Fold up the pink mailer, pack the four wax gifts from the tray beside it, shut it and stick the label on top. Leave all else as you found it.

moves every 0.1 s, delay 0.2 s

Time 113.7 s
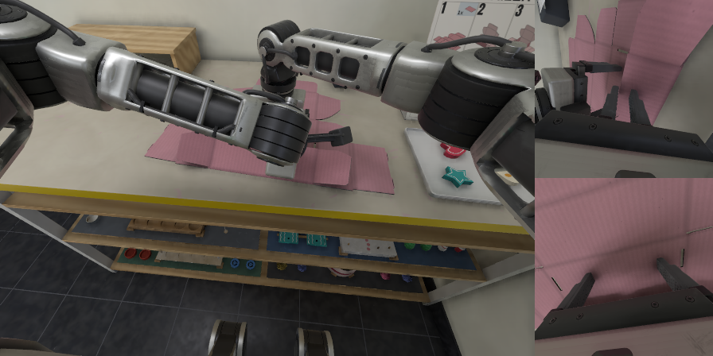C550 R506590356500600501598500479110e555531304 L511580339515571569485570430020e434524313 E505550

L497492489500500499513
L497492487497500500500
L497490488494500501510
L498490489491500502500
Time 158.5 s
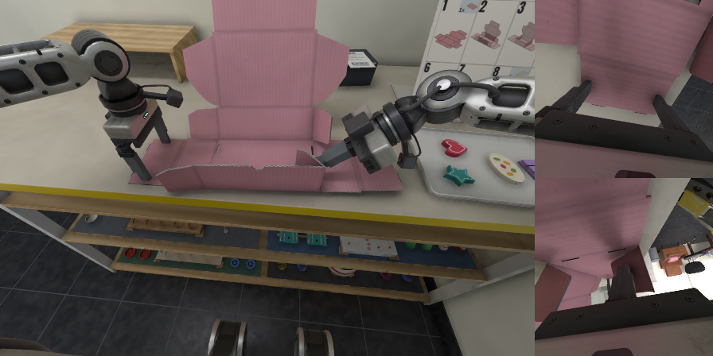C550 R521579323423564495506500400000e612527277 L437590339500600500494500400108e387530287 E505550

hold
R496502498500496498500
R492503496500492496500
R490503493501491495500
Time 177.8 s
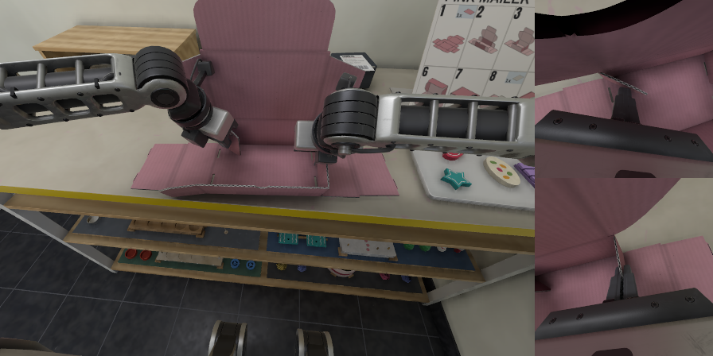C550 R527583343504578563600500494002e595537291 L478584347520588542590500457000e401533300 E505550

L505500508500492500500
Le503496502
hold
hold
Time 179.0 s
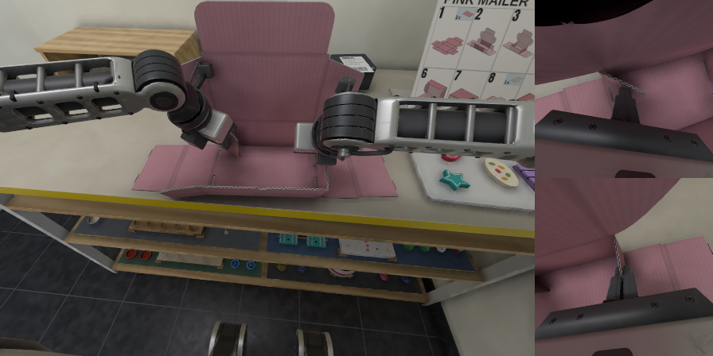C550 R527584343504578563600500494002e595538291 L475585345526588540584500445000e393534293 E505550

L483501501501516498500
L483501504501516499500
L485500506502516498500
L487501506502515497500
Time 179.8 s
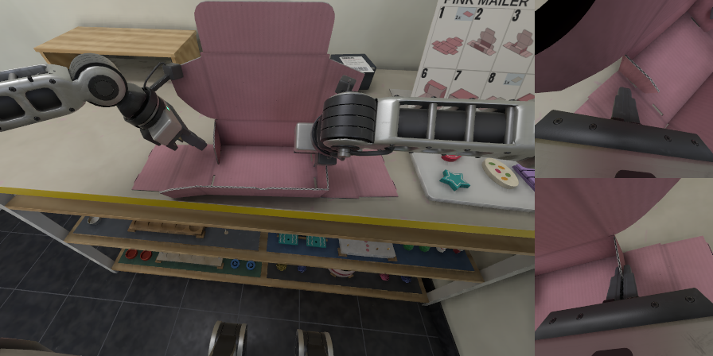C550 R527584343504578563600500494002e595538291 L463585347546584530554500416000e384535282 E505550

hold
hold
L500501501
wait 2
L493500497500501499500
L486499492500502499500
L481498487500503499500
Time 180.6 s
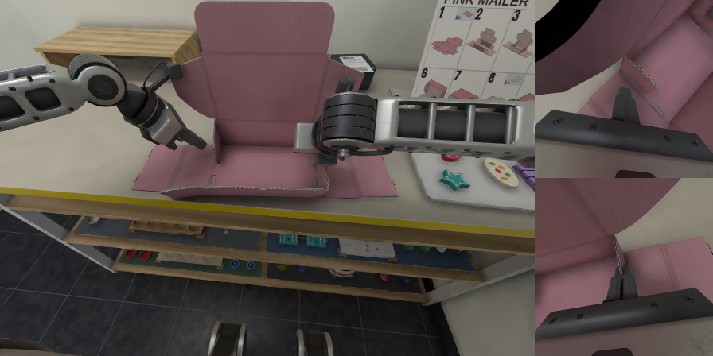C550 R527584343504578563600500494002e595538291 L463585346546584530554500416000e383535281 E505550

L480499483500503499500
L478499478500503499500
L478499475501503499500
L480499471501503499500
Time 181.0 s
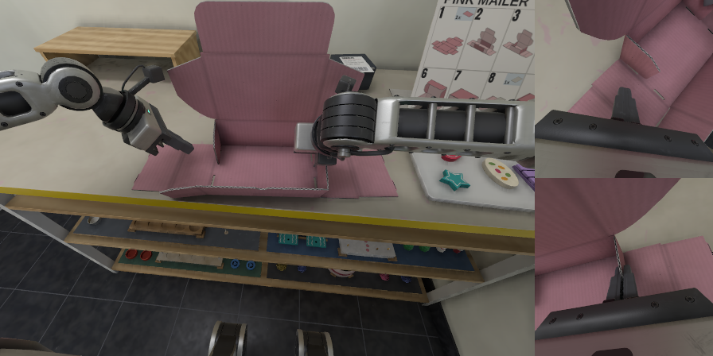C550 R527584343504578563600500494002e595538291 L454584340548583528550500414000e377534271 E505550

L483501468500503499500
L485502467500503499500
L487503465500503499500
L491503464500503499500e494496462
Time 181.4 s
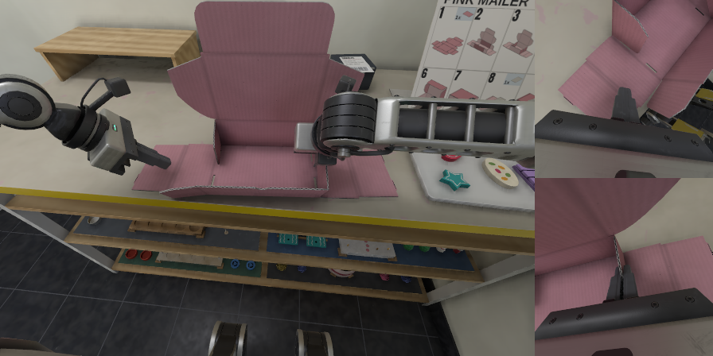C550 R527584343504578563600500494002e595538291 L446584327551582527546500411000e372531255 E505550

L496503464500503498500
L504503466500503498500
L511503470500503499500
L519505480500503499500
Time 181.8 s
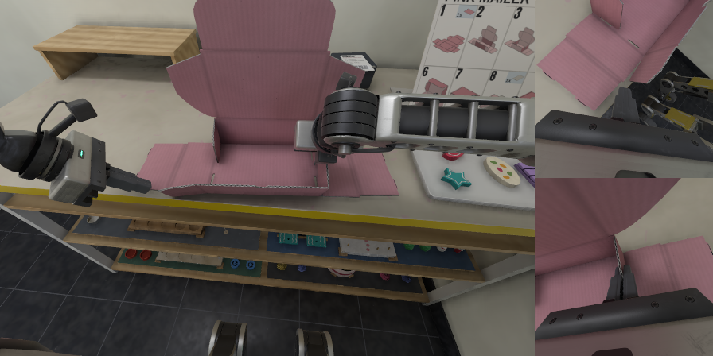C550 R527583343504578563600500494002e595537291 L443584311554580526543500410000e370527239 E505550

L524505491500503499500
L524504500500503499500
L520503505500503499500
L512502504
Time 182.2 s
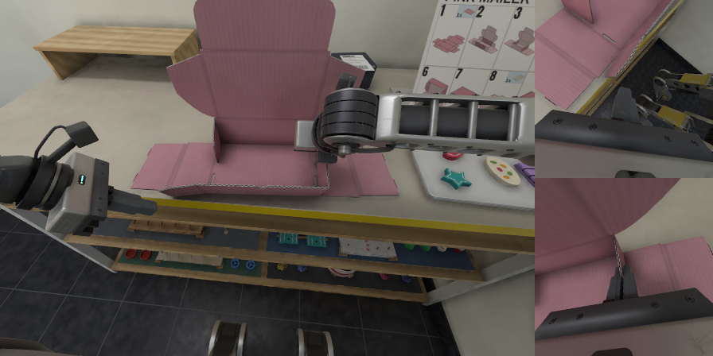C550 R527583343504578563600500494002e595537291 L452586303556579524539500408000e370528242 E505550

hold
L500500501
hold
hold
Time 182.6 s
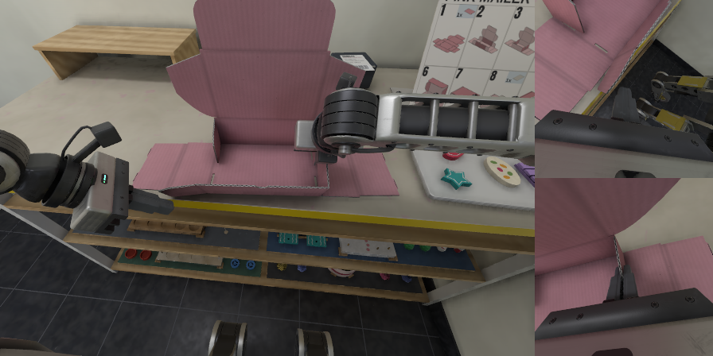C550 R527583343504578563600500494002e595537291 L456586304557579523537500407000e370529246 E505550

hold
hold
hold
L499500501
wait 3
L500498507500501499500
L500494513500502499500
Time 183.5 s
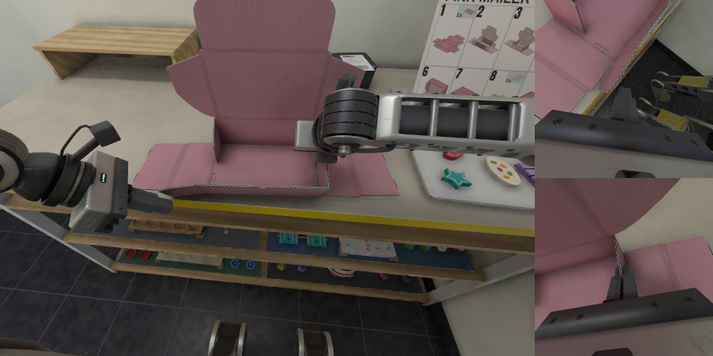C550 R527583343504578563600500494002e595537291 L455586305557579523537500407000e370529246 E505550

L498493516500503499500
L498493516500503499500
L500494519501505499500
L502494521501507498500
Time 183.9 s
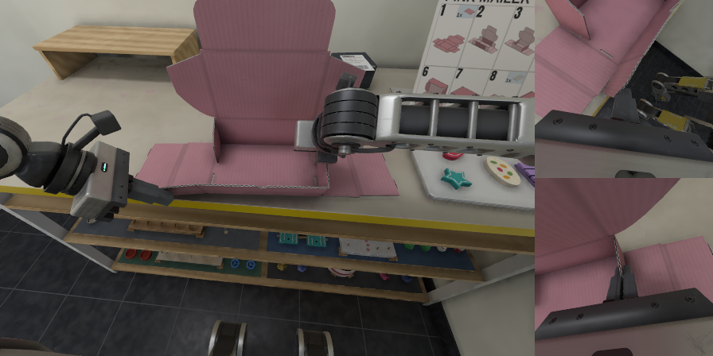C550 R527583343504578563600500494002e595537291 L455584310559578521534500406000e371530250 E505550

L503496519500508498500e504501520
L504498515500507499500
L504498513501507500500
L504498513500507500500
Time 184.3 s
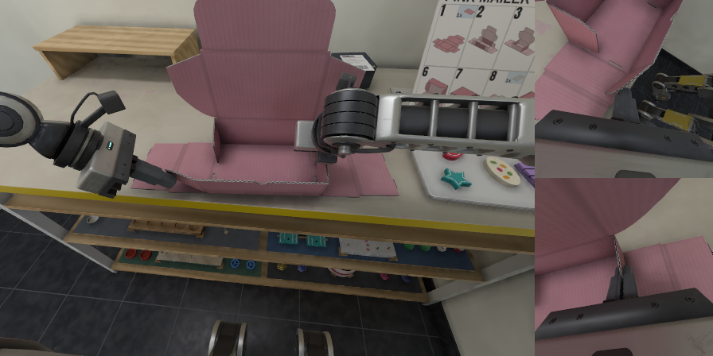C550 R527584343504578563600500494002e595538291 L456582317563577515524500403000e372532258 E505550

L507499516500510500500e507502524
L511499516500512500535
L514499508500511500500
L516499496500509500540
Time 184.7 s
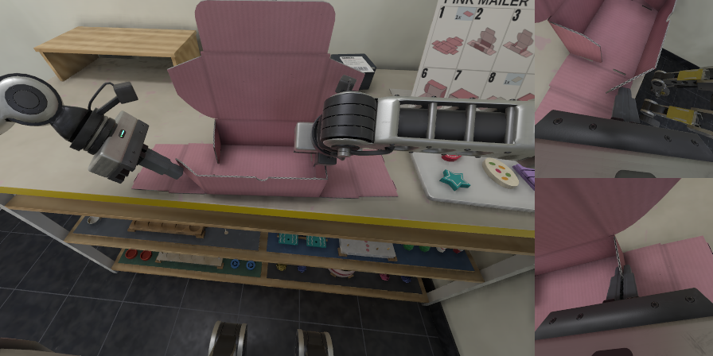C550 R527584343504578563600500493002e595538292 L458581323564577506510500401000e376533268 E505550

L516500487500507500540
L514500484500506500500
L509500489
hold
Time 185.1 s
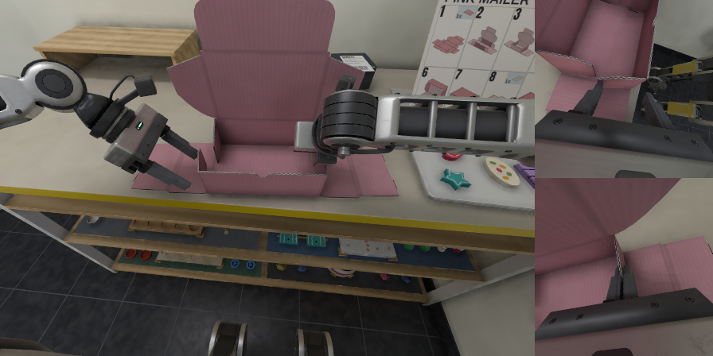C550 R527584343504578563600500493002e595538291 L464580322564576499498500400075e378534272 E505550

hold
hold
L504501501500500500503
L509502501500500500496
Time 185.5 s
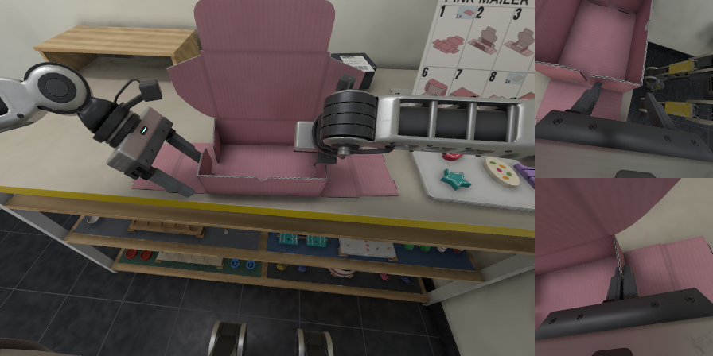C550 R527584343504578563600500493002e595538291 L466580319564576497496500400075e378534272 E505550

L511502500
L511502500500500500487
L514502501
L516503501500500500483
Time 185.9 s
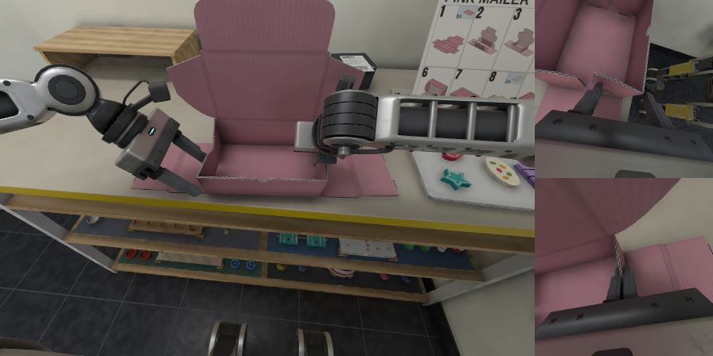C550 R527584343504578563600500493002e595538291 L471581319564576497496500400058e379534275 E505550

L516503501
L514503501500500500483e507498511
L511502500
L508501499500500500488
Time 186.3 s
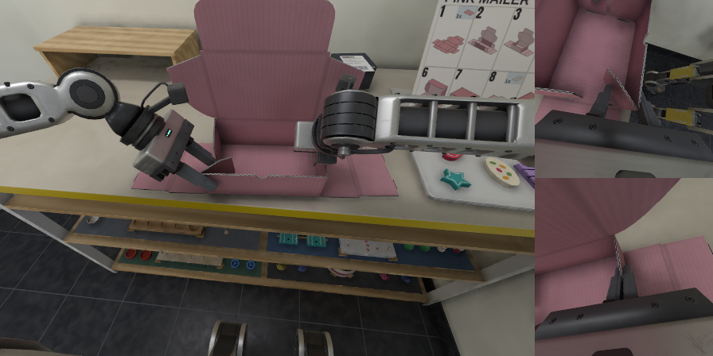C550 R527584343504578563600500493002e595538291 L476582319564577497496500400027e381535279 E505550

L506502498
L504501497
L501501498500500500497
hold
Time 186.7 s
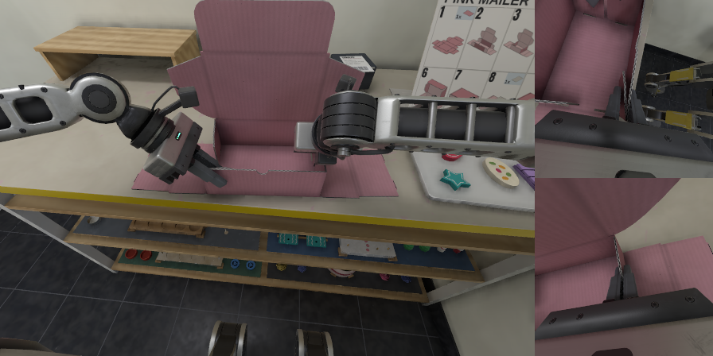C550 R527584343504578563600500494002e595538291 L480583318564577498496500400012e383535281 E505550

hold
L499501504499501500515
L497501507499501500532
L493499509
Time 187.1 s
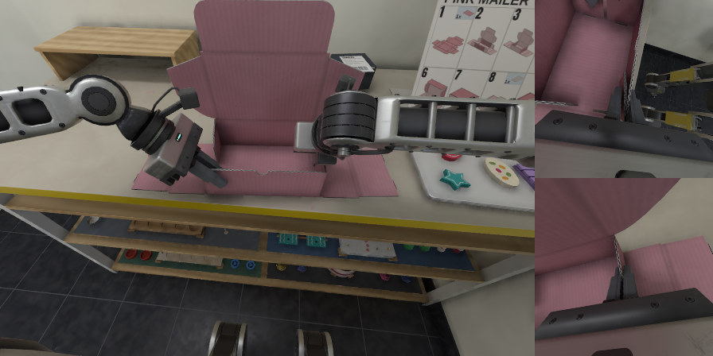C550 R527584343504578563600500494002e595538292 L479583318564577498496500400025e383535281 E505550

L490498509500500500515
L486498509
L483499506500500500511
L480498502
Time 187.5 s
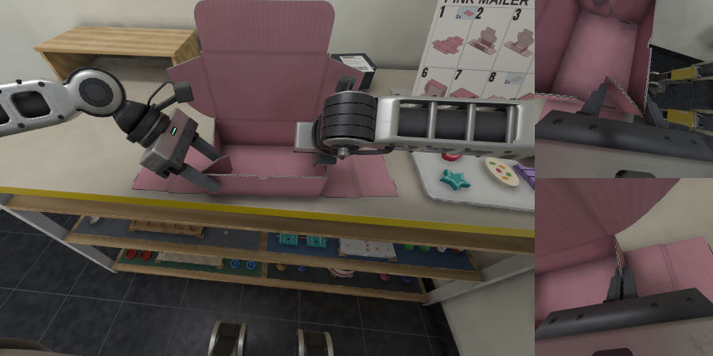C550 R527584343504578563600500493002e595538291 L475582321564577497496500400057e382535280 E505550

L479496499500500500503
L478491497
L479487497
L486491499
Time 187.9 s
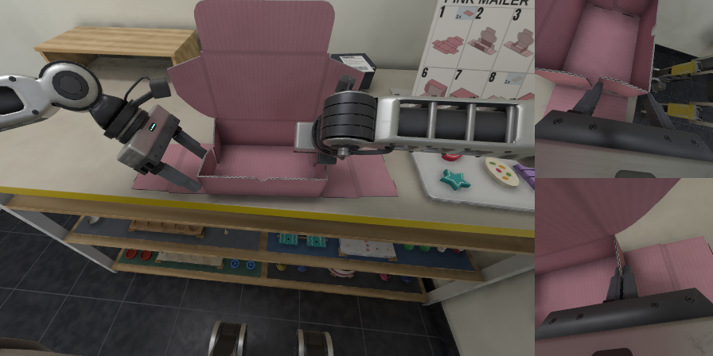C550 R527584343504578563600500494002e595538291 L467580321564577498496500400071e379534275 E505550

L495497500
L500500501499500500500
hold
L501500501499499500500
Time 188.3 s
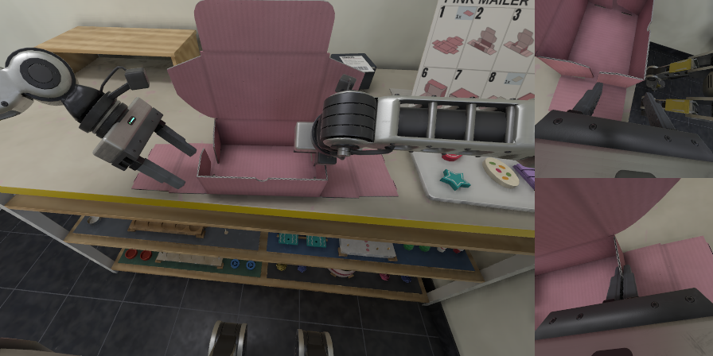C550 R527584343504578563600500493002e595538291 L463577321564577497496500400071e377533271 E505550

L500498501496494498500
L500494501492488496500
L500492502490486495500
L500490502490486494496
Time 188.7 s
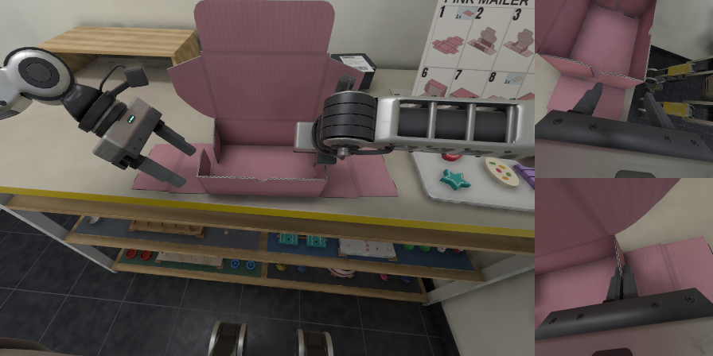C550 R527584343504578563600500494002e595538291 L463576321567575499505494400071e376533269 E505550

L500490503490485494500
L501489504490485495493
L503488505490485495500
L504487505490486495493
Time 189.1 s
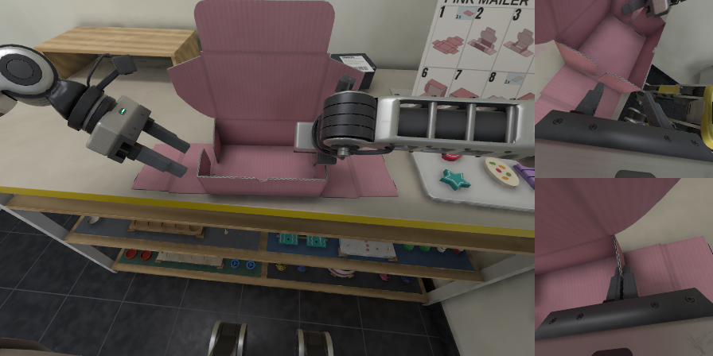C550 R527584343504578563600500494002e595538291 L463571322572569503525478406061e375532266 E505550

L505488505490486495500
L507488507490485494494
L508488508490485494500
L509489508490486495493
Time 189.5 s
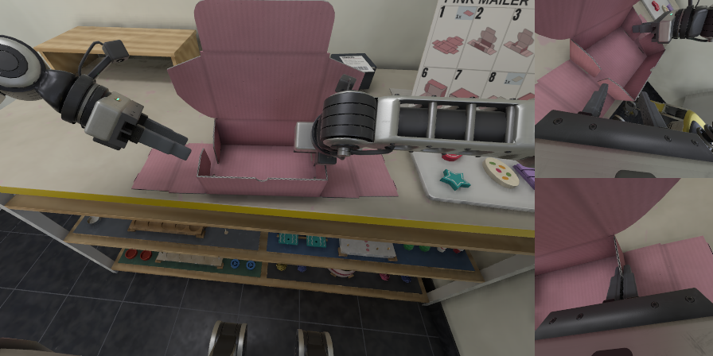C550 R527584343504578563600500494002e595538291 L465565324576564510543462418048e375532265 E505550

L509490509490486495500
L510490509490485495494
L510490509490485495500e501495505
L510491510490485495494
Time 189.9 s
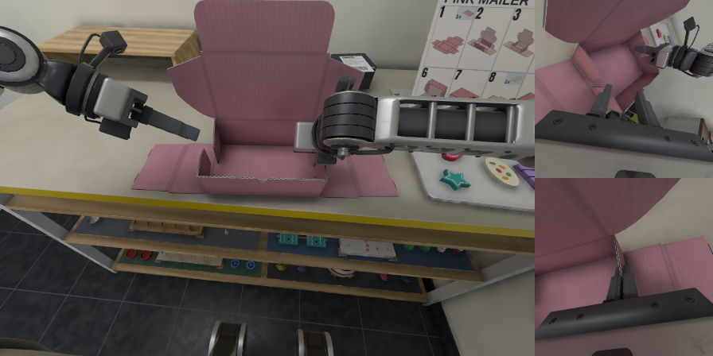C550 R527584343504578563600500494002e595538291 L469560327578560517555447436035e375531267 E505550

L510492511490485494500
L510493511490486494493
L510494511490486495500
L510494512490485495494
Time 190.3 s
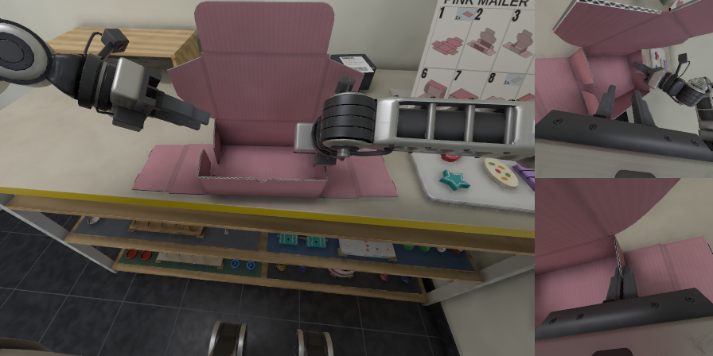C550 R527584343504578563600500494002e595538291 L473557331578557525562435455022e376530269 E505550

L510494512490485494500
L509495512490485495493
L508496512490485495500e506492509
L507497512490485495500
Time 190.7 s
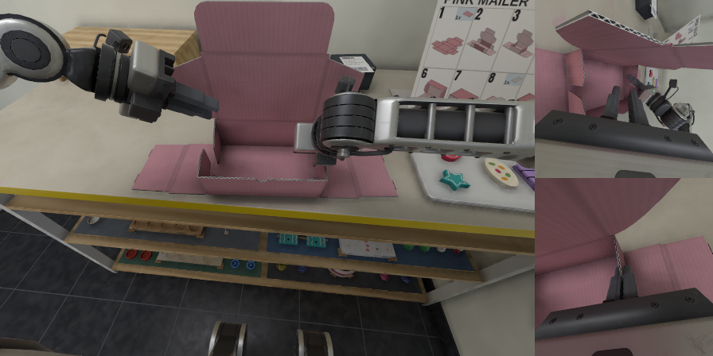C550 R527584343504578563600500494002e595538291 L478554337575556534564425483008e379529274 E505550

L505496513490485494500
L504498512489485494491
L504499511490485495500
L503499511490485495500
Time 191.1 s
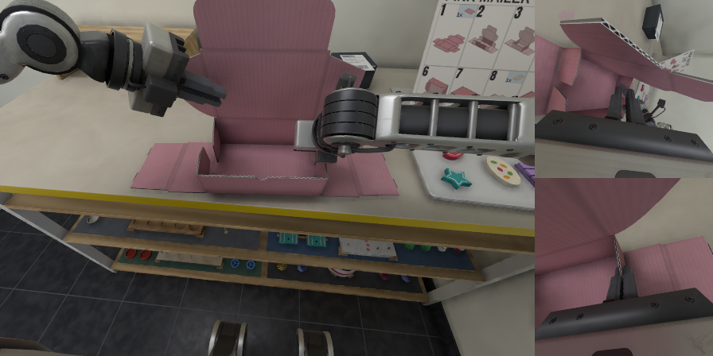C550 R527583343504578563600500494002e595537291 L480552342571556542558419509000e381525278 E505550

L502500510490485494500
L501501510490486495500
L501501511494492497500
L500500514498497499500
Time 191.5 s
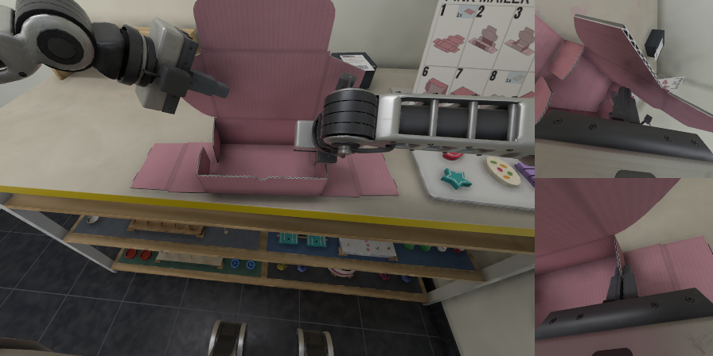C550 R527583343504578563600500494002e595537291 L481551346566557549547418532000e383523282 E505550

L500500516
L501499517
L500499517
L500499516
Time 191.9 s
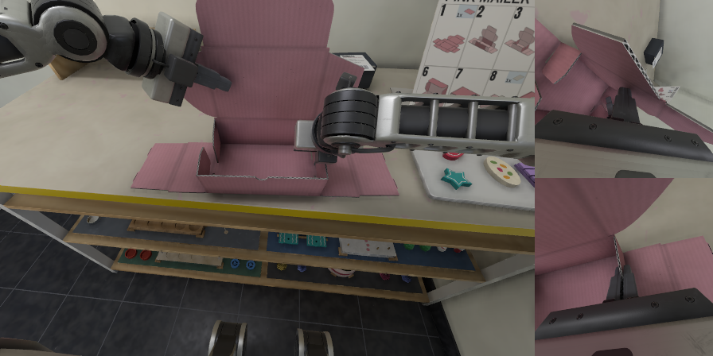C550 R527583343504577563600500494002e595537292 L482551352565558549546418535000e386523285 E505550

L500498516
L501498516
L500499511
hold
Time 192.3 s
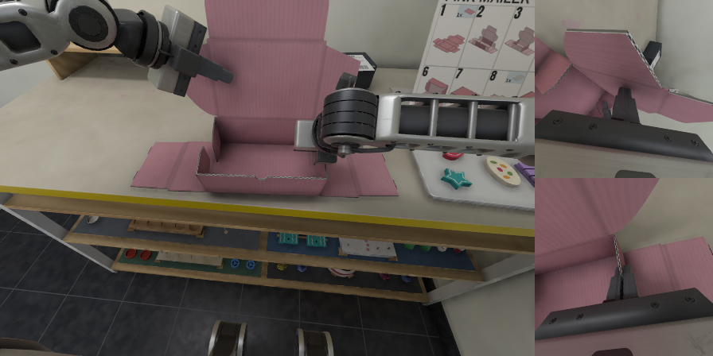C550 R527583343504577563600500493002e595537291 L482550358565558549546418535000e388523288 E505550

hold
hold
L495501495500503500500
L489501489500507500500
L483503485500508501500
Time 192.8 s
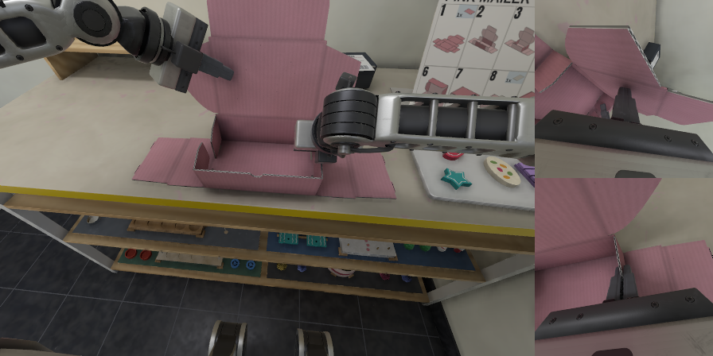C550 R527583343504577563600500493002e595537292 L482550359565558549546418535000e388524287 E505550

L479504484499508501500
L476505485499509501500
L473506485500509500500e486504478
L469507487500509500500
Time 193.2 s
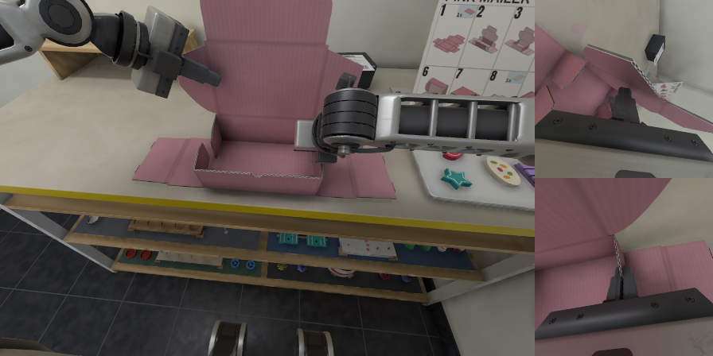C550 R527583343504577563600500493002e595537291 L474551352570559541551419529000e382527280 E505550

L467508488499509501500
L466509490499508501500
L468508492500508501500
L480506496
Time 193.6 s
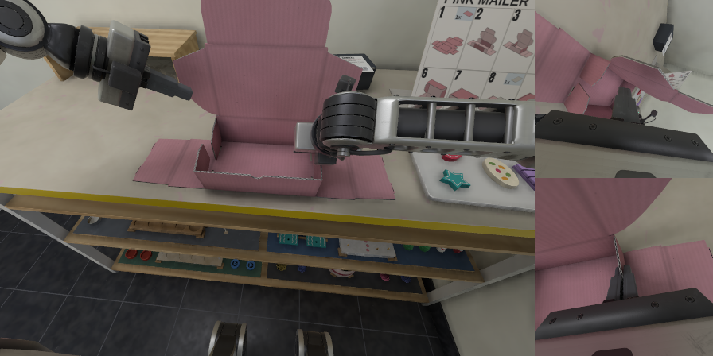C550 R527584343504577563600500493002e595538291 L460555347574559531555419523000e377529270 E505550

L493503499500502500500
hold
hold
R500504501498499501500 L492502502500501501500
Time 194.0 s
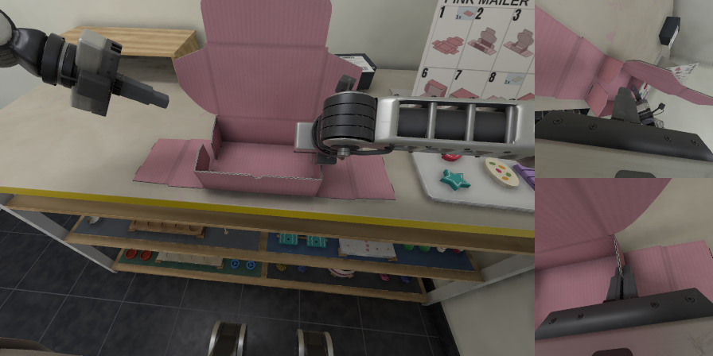C550 R527584343504577563600500494002e595538291 L453557345576559527556419519000e375530267 E505550

R500501502497499502500 L483504502501503501500
R500500502496499504500 L477506503502503500500
R500500502497500505500 L475508504502503500500
R501500501498500505500 L473510505502503501500
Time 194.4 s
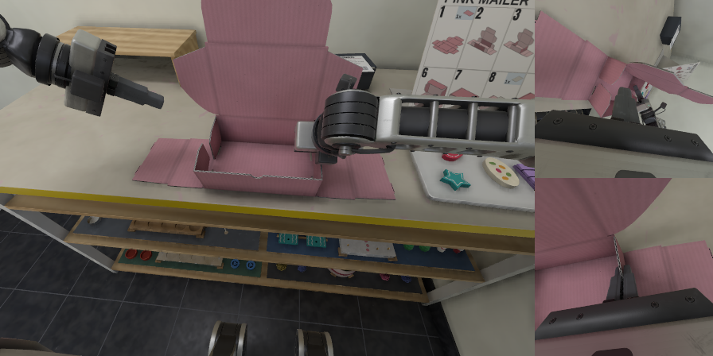C550 R527584343503578562600501494002e595537291 L449557345576560526557420517000e375530266 E505550

R501500501498500505500 L471513506502503501500
R501500501498500505500 L471515506502503501500
R501501500498500506500 L472518507502503501500
R501501500499500506500 L474523508502503501500
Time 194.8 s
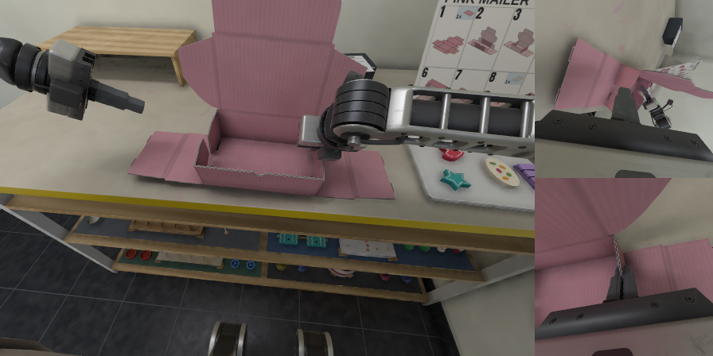C550 R528583343497581559599508494002e598538289 L436562347577559524558420511000e374532264 E505550

R501501500499500506500 L476526509502504501500
R502501500500500506500 L482530510502504501500
R502501500500500506500 L490530509502503501500
R501501500500500504500 L496519505e503502507
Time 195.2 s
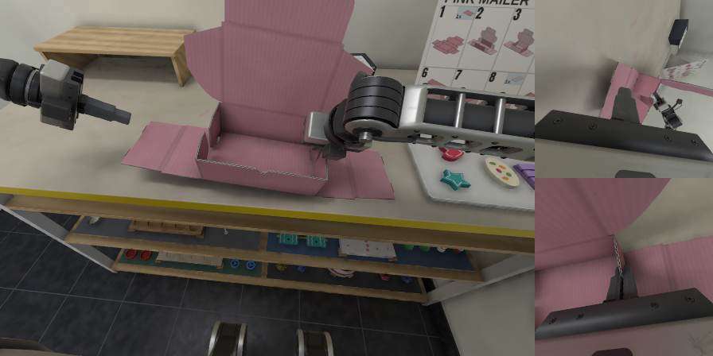C550 R528583344490581558598516494002e602539286 L425572351578559522560420505000e376535268 E505550

hold
L500500501
hold
L501502501501501500500
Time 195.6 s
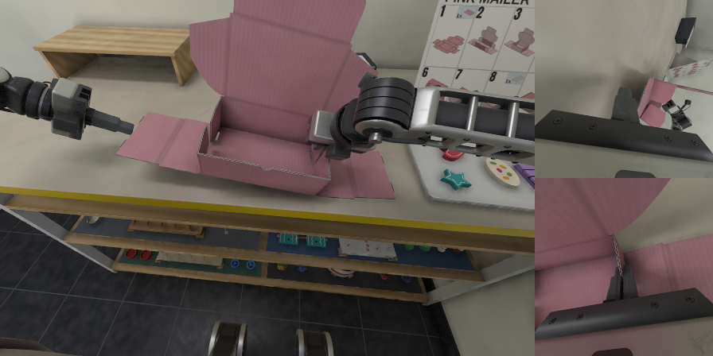C550 R529583343487580559598521494002e603539285 L423579353578559521560420503000e377535270 E505550

L508510503503504501500
L516517505505507502500
L523515503
L526509500
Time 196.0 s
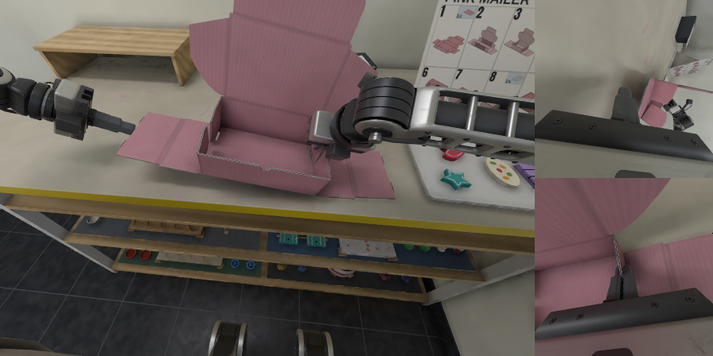C550 R529583343487580559598520494002e603539285 L425582354578560520561421498000e378536273 E505550

L525504498
L521502498
L512500499
hold
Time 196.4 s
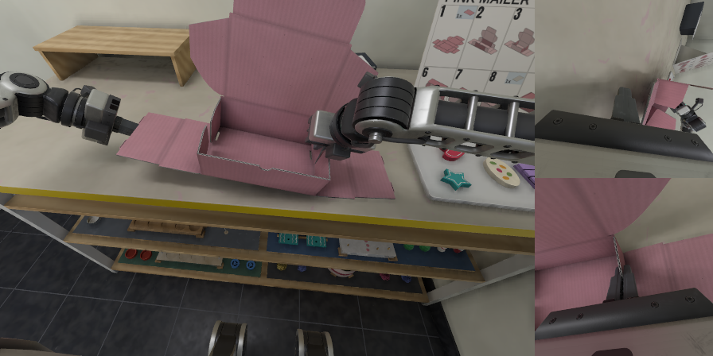C550 R529583343487580559598520494002e603539285 L436585353578560519562421495000e379538274 E505550

L500500500
hold
L500500500500501500500
hold
R500501500499500499500 L500499500
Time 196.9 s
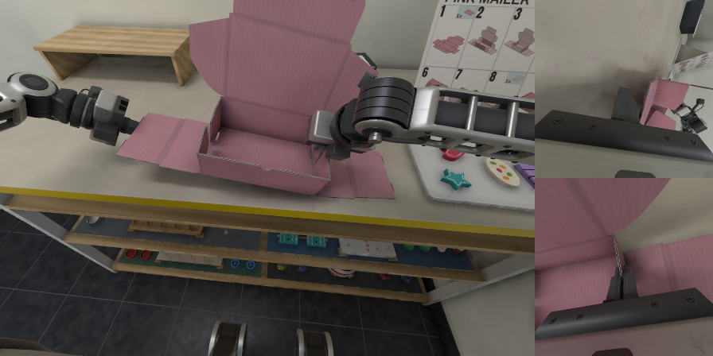C550 R529583343487580559598520494002e603539285 L438585353578560518562421495000e379538274 E505550

R499501500499500497500 L501498500
R498501500499500495500 L501497500
R498500500499500493500 L502496500
R497501500499500493500 L502496500
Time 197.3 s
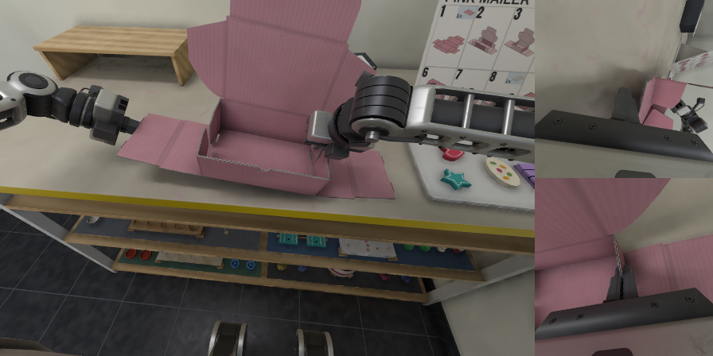C550 R528583343491581558599516494002e601538287 L438584353578560518562421495000e379537274 E505550

R497501501499500492500 L502496500
R497501501499500492500 L502496500
R497502501499499493500 L501496500
R498502500499499495500 L503492500
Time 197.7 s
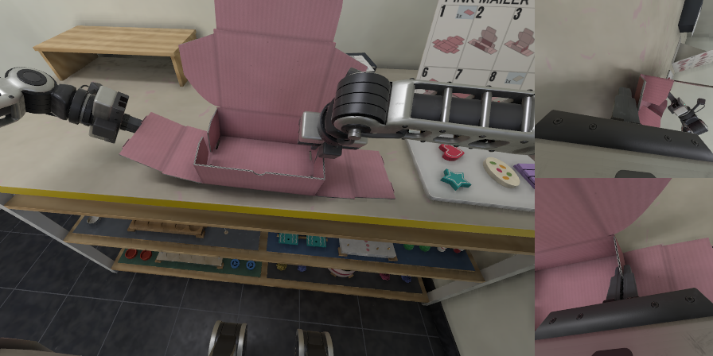C550 R527583344500582557600505494002e596537291 L439583353578560518562421495000e379537274 E505550

L508486500500500498500
L511482499
L512482498500500498500
L514482499500500496520
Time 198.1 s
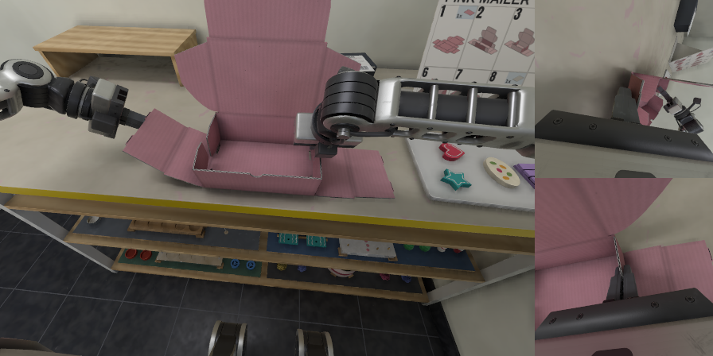C550 R527583344503582557600501494002e594536292 L442577353579559518560420495000e379536274 E505550

L517484499499500494500e501496503
L518487499499500494519
L515492499500500495500
L510496499
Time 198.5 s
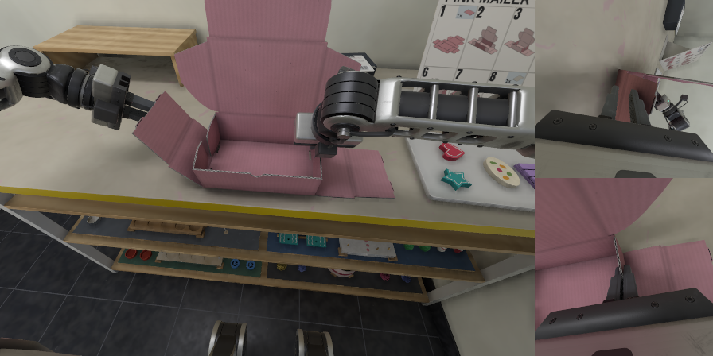C550 R527583344503582557600501494002e594536292 L449570352583553518555416495031e379534275 E505550

hold
L501500500500500499500
hold
hold
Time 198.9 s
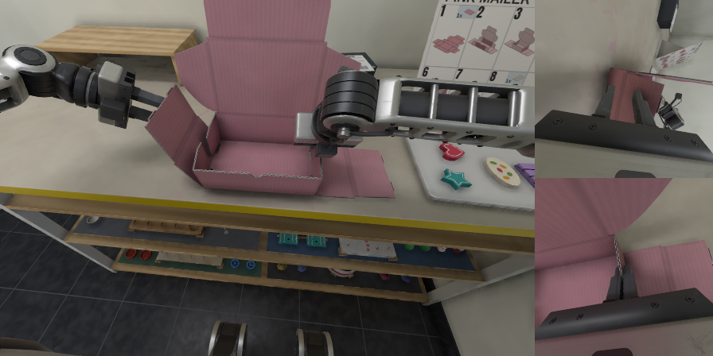C550 R527583344503582557600501494002e594536292 L451569352584551518552415495031e379535275 E505550

L506500500500500499511
L511499499499500497519
L514499498499500497500
L514500498500500498508
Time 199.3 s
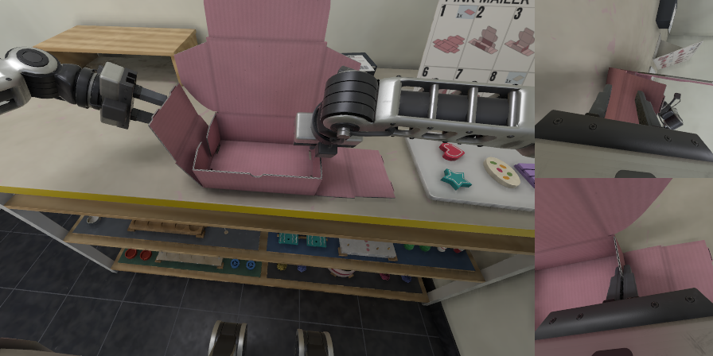C550 R527583344503582557600501494002e594536292 L454569352585549518550414496050e380535275 E505550

L515500498500500498500
L515501498500500498503
L516502499500500498500
L516502499500500498503
